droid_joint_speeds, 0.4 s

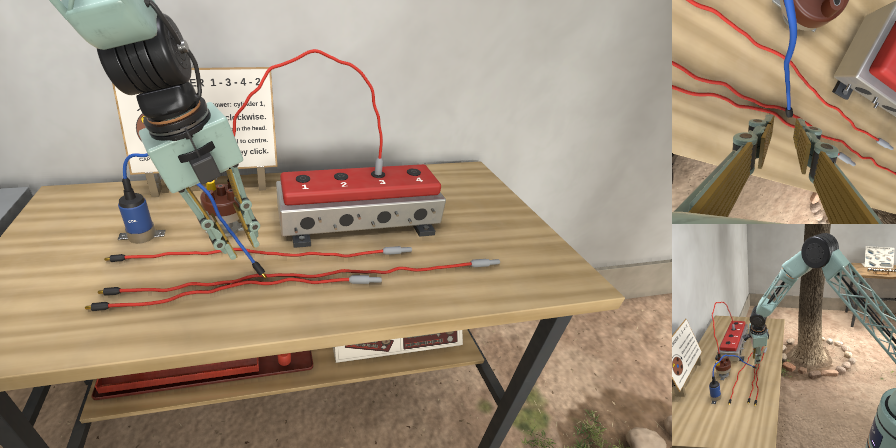R joints 28 45 102 -25 24 -25, 752 -446 114, 8 -24 -97, 32 -91 25, 33. Torso joints 157. Base. Camera 149 -496 569, 80 -17 -58, -19 -98 3

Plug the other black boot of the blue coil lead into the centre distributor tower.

[0.22, 0.08, -0.15, 0.78, 0.09, -1.53, 0.81, 0.000, 0.000, 0.000, 0.000]
